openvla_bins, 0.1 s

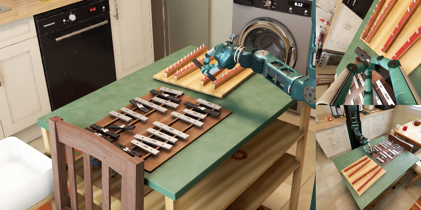R 177 -144 1637, -57 26 78, 51 85 9, 11, tips 0 10 142, 14 8 152, -14 8 152. Base. Camera 802, -5 -87 -48

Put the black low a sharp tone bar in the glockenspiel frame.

139 121 144 123 128 117 0 128 128 128 128 128 128 128 128 128 128 128 128
